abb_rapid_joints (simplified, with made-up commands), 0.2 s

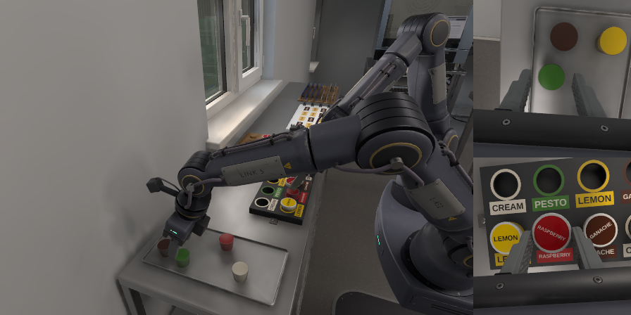R joints -53 34 -15 110 -40 36 69, 434 20 77, 42 0 -91, 0 -100 0, 46. L joints 12 39 0 68 -19 49 -6, 639 359 74, 34 0 -94, 0 -100 0, 49. Torso joints 502. Base. Camera 335 729 556, 33 -81 -49, -93 -37 -3
T_ROB_R: MoveAbsJ [-53.4,33.7,-15.0,110.1,-39.9,36.4,69.2], v10, fine, tool0;
T_ROB_R: g_MoveTo 46.2;
T_ROB_L: MoveAbsJ [11.6,39.2,-0.4,68.3,-18.7,49.5,-6.1], v10, fine, tool0;
T_ROB_L: g_MoveTo 48.6;
Set_torso [502.5];
Set_base [0.0,0.0,0.0];

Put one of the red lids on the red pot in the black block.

T_ROB_R: MoveAbsJ [-54.1,35.7,-16.2,111.6,-41.3,33.4,71.6], v100, fine, tool0;
T_ROB_R: g_MoveTo 43.3;
T_ROB_L: MoveAbsJ [12.1,40.8,-0.7,69.4,-18.9,46.6,-5.9], v150, fine, tool0;
Set_base [0.1,-0.3,0.0];
